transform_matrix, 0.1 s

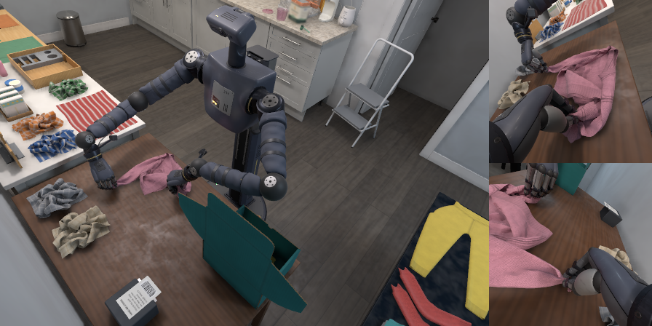R 604 -153 24, -9 1 -100, 15 99 0, 0, tips 16 38 125, 22 52 126, 2 49 125, -13 47 121, -28 49 109. L 406 54 40, -8 -5 -100, -52 86 0, 0, tips 16 -39 125, 22 -51 126, 4 -49 126, -13 -47 122, -28 -49 110. Base. Camera 877 757 1057, -56 -43 -71, -69 72 11
right matrix: -0.985 0.149 -0.092 0.604 0.149 0.989 0.009 -0.153 0.093 -0.005 -0.996 0.024; gripper: 0.000; thumb: 0.016 0.038 0.125; index: 0.022 0.052 0.126; middle: 0.002 0.049 0.125; ring: -0.013 0.047 0.121; little: -0.028 0.049 0.109
left matrix: -0.852 -0.517 -0.078 0.406 -0.515 0.856 -0.049 0.054 0.092 -0.001 -0.996 0.040; gripper: 0.000; thumb: 0.016 -0.039 0.125; index: 0.022 -0.051 0.126; middle: 0.004 -0.049 0.126; ring: -0.013 -0.047 0.122; little: -0.028 -0.049 0.110
base: 0.000 0.000 0.000

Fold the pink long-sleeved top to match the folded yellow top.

right matrix: -0.977 0.192 -0.094 0.601 0.191 0.981 0.022 -0.161 0.097 0.003 -0.995 0.044; thumb: 0.021 0.084 0.099; index: 0.018 0.025 0.113; middle: 0.005 0.040 0.119
left matrix: -0.861 -0.502 -0.079 0.406 -0.500 0.865 -0.047 0.061 0.092 -0.001 -0.996 0.060; thumb: 0.021 -0.083 0.099; index: 0.018 -0.024 0.112; middle: 0.005 -0.036 0.118; little: -0.028 -0.050 0.109
